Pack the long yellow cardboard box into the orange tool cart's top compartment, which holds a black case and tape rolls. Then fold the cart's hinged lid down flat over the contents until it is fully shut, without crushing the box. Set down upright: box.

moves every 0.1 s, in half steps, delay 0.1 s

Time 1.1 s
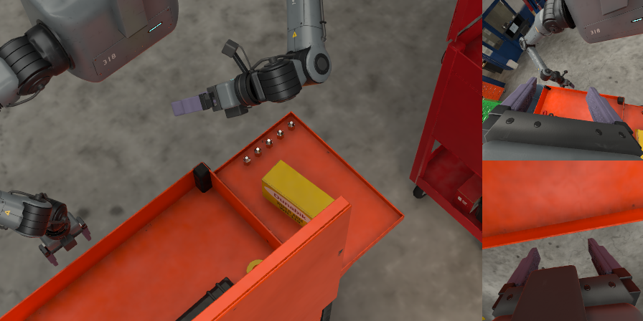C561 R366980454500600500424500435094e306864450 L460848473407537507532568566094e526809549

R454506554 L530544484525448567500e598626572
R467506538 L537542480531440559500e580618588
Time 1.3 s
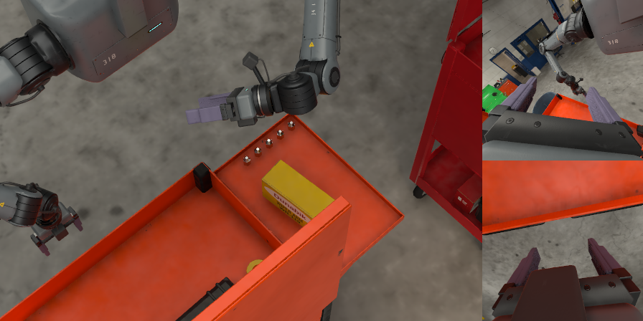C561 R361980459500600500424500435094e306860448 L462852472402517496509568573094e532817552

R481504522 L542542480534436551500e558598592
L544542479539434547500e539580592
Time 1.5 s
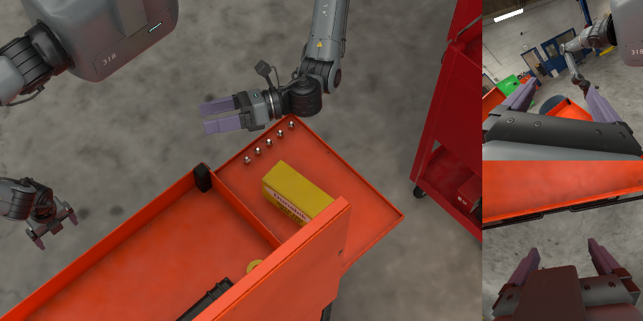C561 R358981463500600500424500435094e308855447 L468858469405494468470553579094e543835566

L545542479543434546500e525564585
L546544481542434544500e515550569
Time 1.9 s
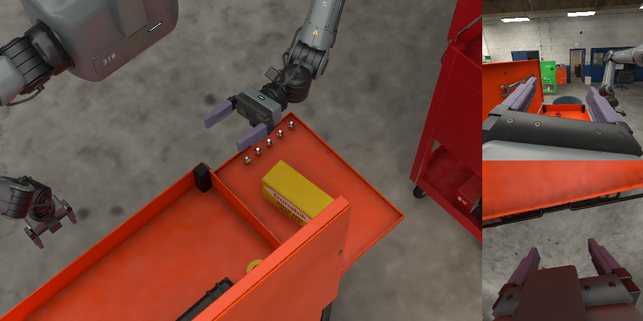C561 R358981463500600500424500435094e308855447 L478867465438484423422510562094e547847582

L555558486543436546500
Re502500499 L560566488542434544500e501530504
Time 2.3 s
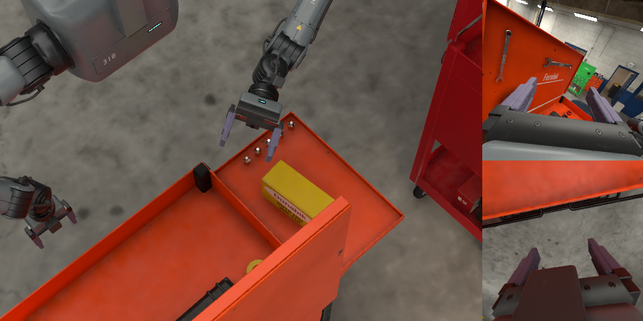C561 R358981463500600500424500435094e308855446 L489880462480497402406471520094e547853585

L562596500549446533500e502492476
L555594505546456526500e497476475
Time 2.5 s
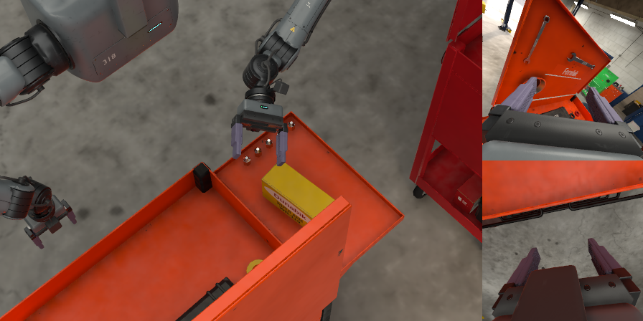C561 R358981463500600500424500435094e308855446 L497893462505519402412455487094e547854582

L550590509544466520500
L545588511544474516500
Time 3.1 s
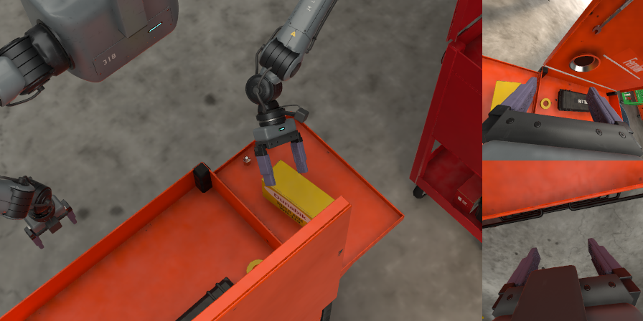C561 R358981463500600500424500435094e308855446 L512925467522567429429461441094e545846569

L534606539559492516500
L524606542560496518500
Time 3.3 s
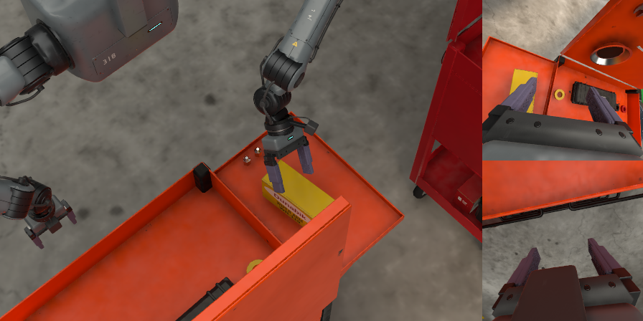C561 R358981463500600500424500435094e308855446 L515933470520579441432468434094e545846566

L519602544560498518500
L516598548558502517500e477522434
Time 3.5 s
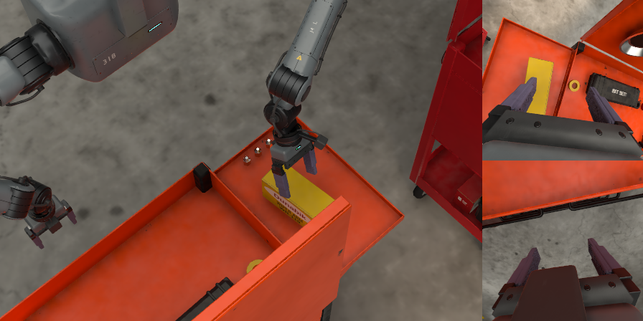C561 R358981463500600500424500435094e308855446 L518948476513593466435482426094e542849557

L509590546554504518500e474524435
L504568539542504516500
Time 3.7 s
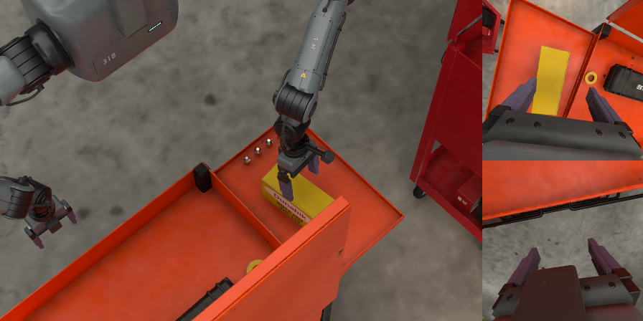C561 R358981463500600500424500435094e308855447 L519958482506599486435493424094e539852550

L499546526528504513500
L499524515515502507500
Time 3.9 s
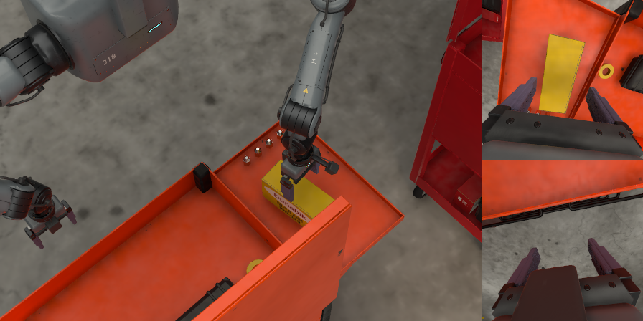C561 R358981463500600500424500435094e308855446 L519963485501600497434499425094e537854546

hold
hold
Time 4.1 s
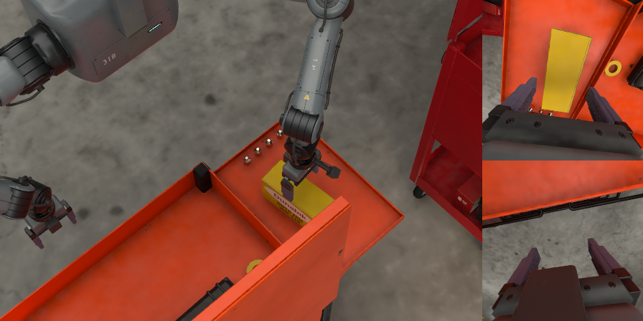C561 R358981463500600500424500435094e308855446 L519964485500600500434500425094e537855545

hold
L498524501500502500500
L499548503
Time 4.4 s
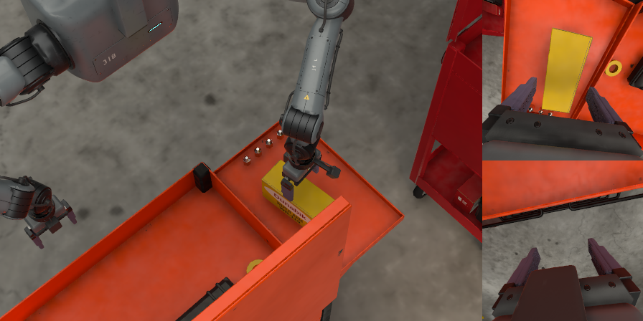C561 R358981463500600500424500435094e308855446 L519965485500600500434500425094e537856545

L500564504500502500500
L501568502
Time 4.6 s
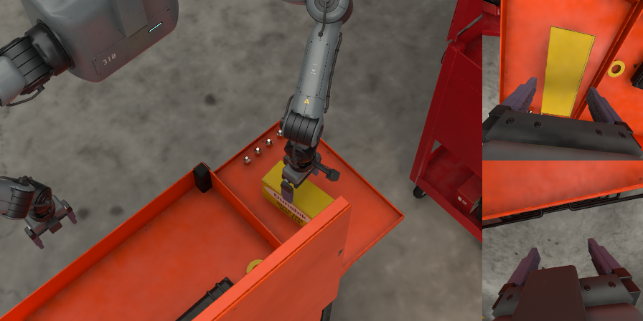C561 R358981463500600500424500435094e308855446 L519971486500600500433500426094e536861543

L500568500
L499562498
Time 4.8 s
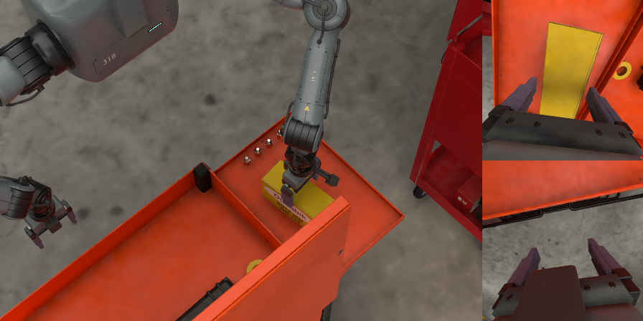C561 R358981463500600500424500435094e308855446 L519979486500600500433500426094e534866542

L500548500
L501534502
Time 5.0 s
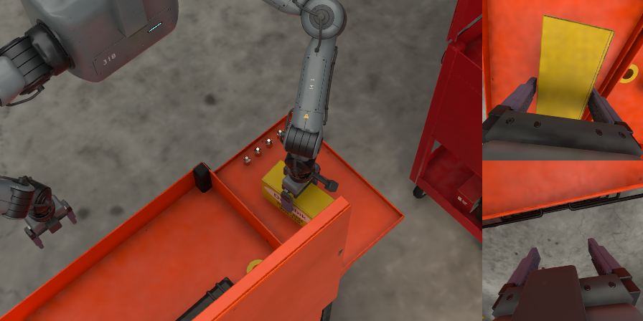C561 R358981463500600500424500435094e308855446 L519986486500600500433500426094e533869541

L500516500
L500504500
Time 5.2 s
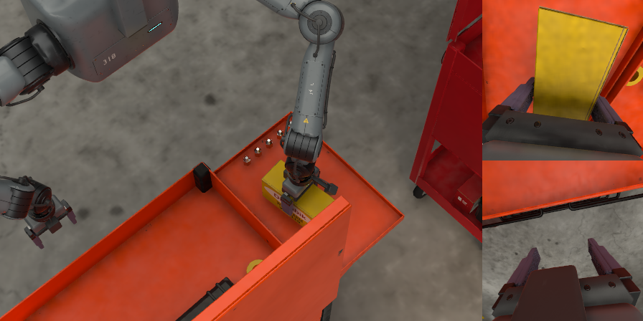C561 R358981463500600500424500435094e308855446 L519989486500600500433500426094e532871541

hold
hold
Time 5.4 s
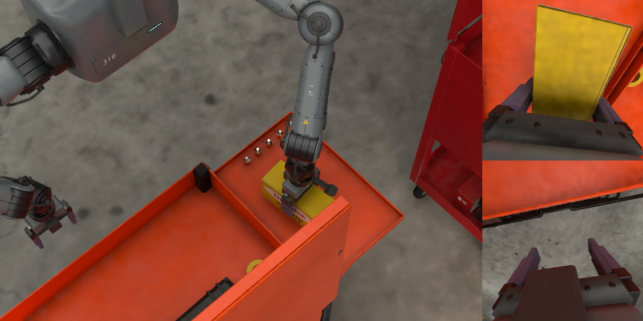C561 R358981463500600500424500435094e308855446 L519989486500600500433500426094e532871541

L500500500500500500460
L500500500500500500460
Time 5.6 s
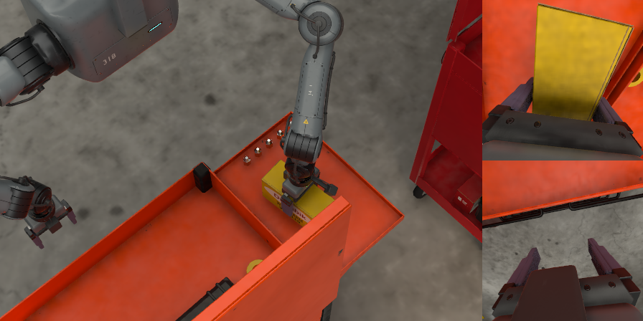C561 R358981463500600500424500435094e308855446 L519989486500600500433500426094e532871541

L500500500500500500460
L500500500500500500460
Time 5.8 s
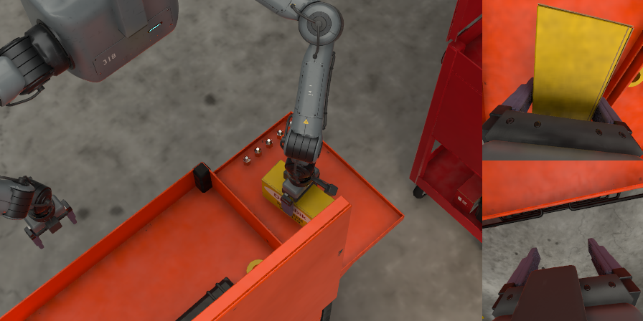C561 R358981463500600500424500435094e308855446 L519989486500600500433500426085e532871541

L500500500500500500490
L500500500500500500490
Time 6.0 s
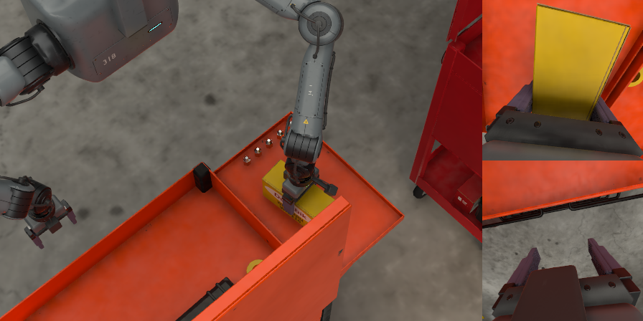C561 R358981463500600500424500435094e308855446 L519989486500600500433500426083e532871541

L500496500500500500490
L500480500500500500490
L501460497e509466501
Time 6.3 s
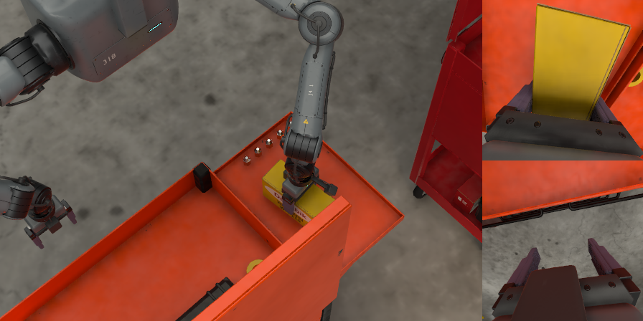C561 R358981463500600500424500435094e308855446 L519987486500600500433500426083e533870541

L503442497e511458502
L500434500
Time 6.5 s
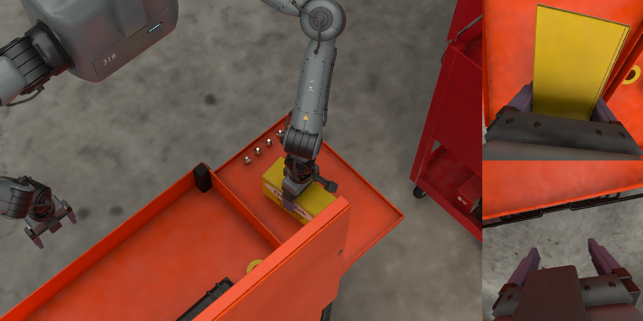C561 R358981463500600500424500435094e308855446 L519981486500600500433500426083e534865542

L500444500
L500462500
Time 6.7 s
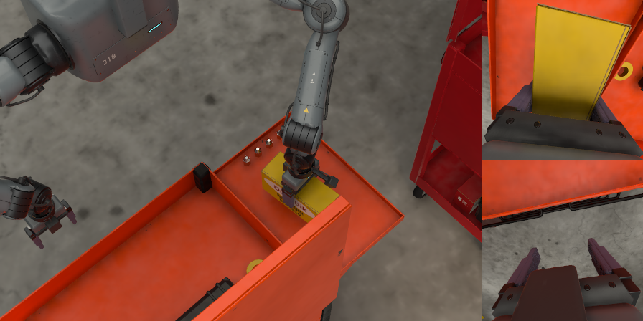C561 R358981463500600500424500435094e308855446 L519976486500600500433500426083e535863543

L500480500
hold
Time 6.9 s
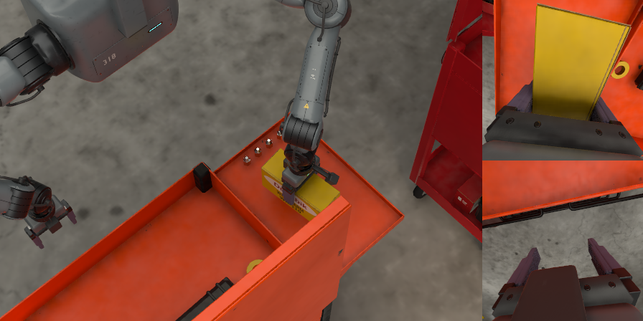C561 R358981463500600500424500435094e308855446 L519973486500600500433500426083e536860543

hold
hold
L478498493500502500500
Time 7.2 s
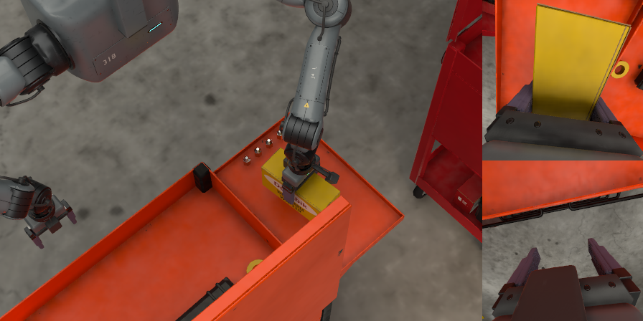C561 R358981463500600500424500435094e308855446 L519973486500600500433500426083e536860544

L452498486
L428498478500502500500
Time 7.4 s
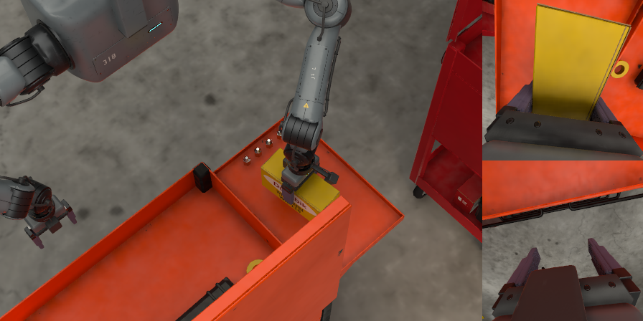C561 R358981464500600500424500435094e308855446 L516973485500600500432500426083e534860541

L412498475500504500500
L402500472500506500500
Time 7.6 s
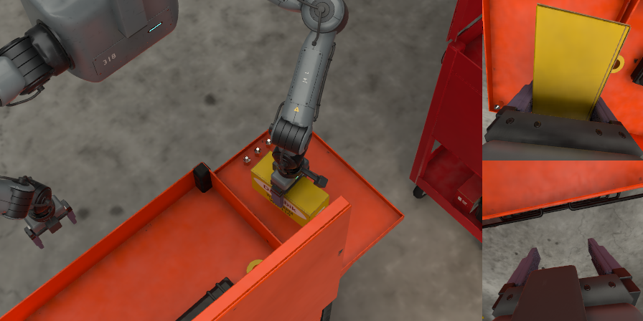C561 R358981463500600500424500435094e308855446 L507973483500600500432500427083e531862537

L401502471500506500500e453512443
L402502472500506500500e449512442
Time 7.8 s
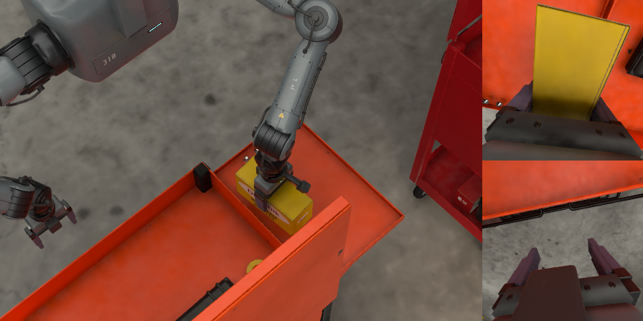C561 R358981463500600500424500435094e308855446 L496973479500600500430500429083e526863531

L401506471500506500500e446516447
L402512472501506502500e439522446
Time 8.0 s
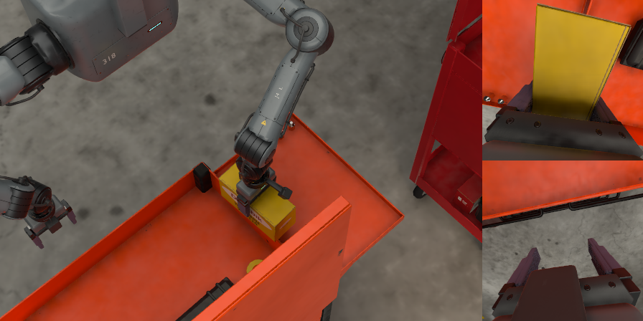C561 R358981463500600500424500435094e308855446 L485973476500600500428500430083e520865525

L402518472500506500500
L407528475500506500500
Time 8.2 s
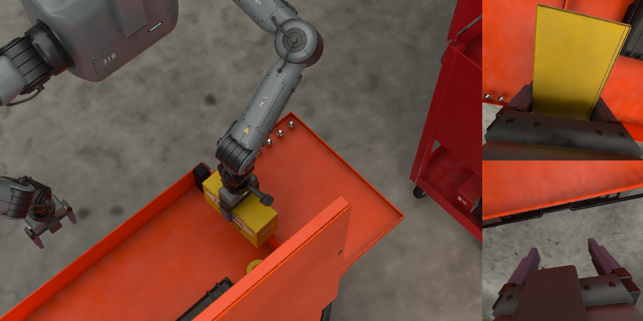C561 R358981463500600500424500435094e308855446 L475975473500600500427500432083e513868519

L410538476498504501500
L421554476498504501500
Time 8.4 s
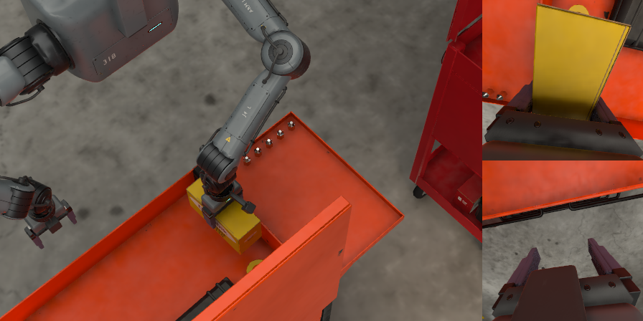C561 R358981463500600500424500435094e308855446 L464979470500600500425500433083e505872515

L433568480500504500500
L452572486500504500500e437562491
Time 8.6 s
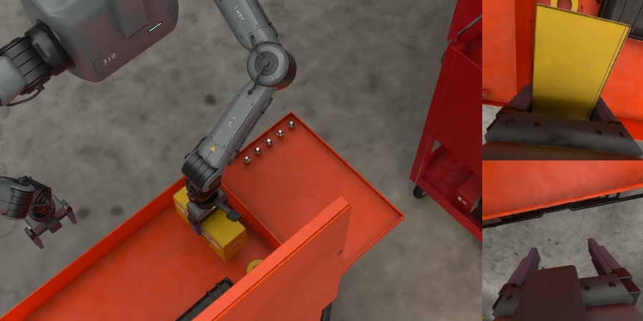C561 R358981463500600500424500435094e308855446 L456986468500600500424500435083e496878512

L474570493e456568508
L491554499e474558516
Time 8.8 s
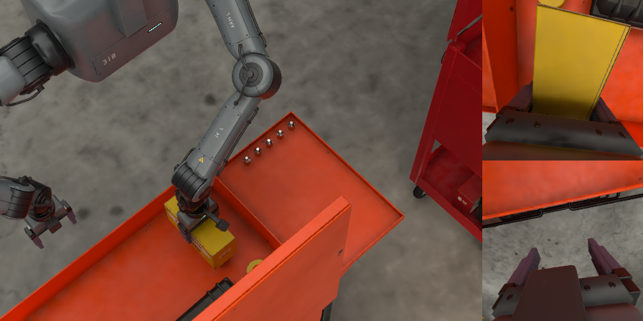C561 R358981463500600500424500435094e308855446 L451994467500600500424500436083e491886513

L500538500
L502526499
